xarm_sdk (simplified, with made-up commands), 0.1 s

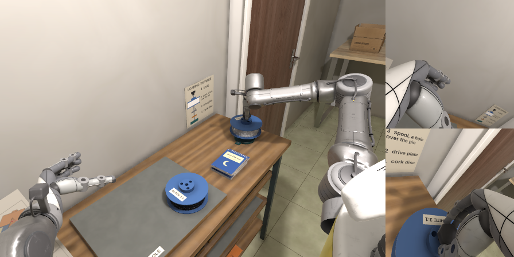R 466 -739 1003, 0 0 -100, 24 -97 0, 36, tips 14 24 134, 25 76 135, 7 77 135, -11 47 60. L 646 35 1234, -13 -96 -26, -99 13 0, 104, tips 9 10 133, 25 -112 135, 7 -113 135, -11 -113 131. Base. Camera 245 308 1599, 38 -75 -54, -91 -42 -4
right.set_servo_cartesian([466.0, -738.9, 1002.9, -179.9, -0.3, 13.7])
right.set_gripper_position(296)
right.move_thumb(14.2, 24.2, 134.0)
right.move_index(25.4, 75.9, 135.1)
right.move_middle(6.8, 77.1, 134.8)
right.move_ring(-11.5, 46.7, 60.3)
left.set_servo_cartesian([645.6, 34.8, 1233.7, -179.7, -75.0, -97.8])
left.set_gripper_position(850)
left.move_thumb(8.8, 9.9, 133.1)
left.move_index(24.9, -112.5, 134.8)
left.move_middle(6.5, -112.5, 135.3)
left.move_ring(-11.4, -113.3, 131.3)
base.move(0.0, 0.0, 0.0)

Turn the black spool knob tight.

right.set_servo_cartesian([464.9, -740.8, 1002.4, -180.0, 0.3, -12.9])
right.set_gripper_position(175)
right.move_thumb(15.7, 45.7, 128.5)
right.move_index(24.1, 67.1, 133.5)
right.move_middle(6.0, 66.3, 132.2)
right.move_ring(-11.0, 46.1, 60.4)
left.set_servo_cartesian([645.4, 34.7, 1233.9, -179.5, -75.1, -98.0])
